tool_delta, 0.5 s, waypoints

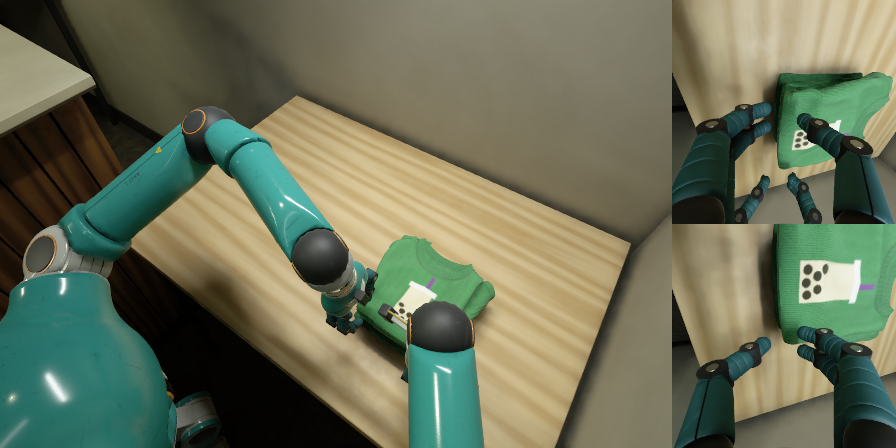R 133 658 257, 10 95 29, 57 -29 77, 29, tips 0 -23 146, 12 22 147, -12 22 146. L 29 656 336, 24 95 19, 57 -30 77, 28, tips 0 23 145, 12 -22 147, -12 -22 147. Base. Camera 1578, -1 78 62, 100 2 0

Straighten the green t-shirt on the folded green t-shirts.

R500503496502500500501t500500500i500500500m500500500 L500503496501500500501i500500500m500500500 B500500500
